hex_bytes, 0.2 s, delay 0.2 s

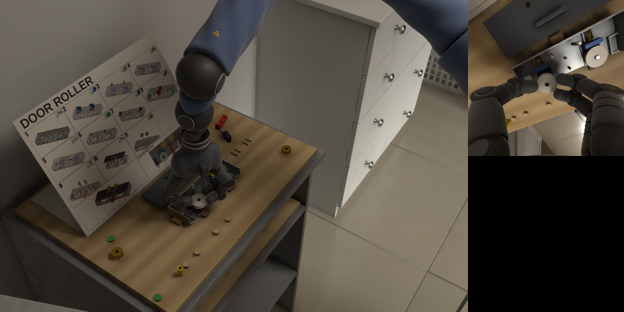R -82 969 864, -2 100 1, 91 1 42, 27, tips 0 -25 159, 15 25 160, -15 24 160. Base. Camera 1023, 0 69 72, 100 0 0

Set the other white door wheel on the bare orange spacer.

80980082F8207F1801EBD800800800800800800800800800800800800
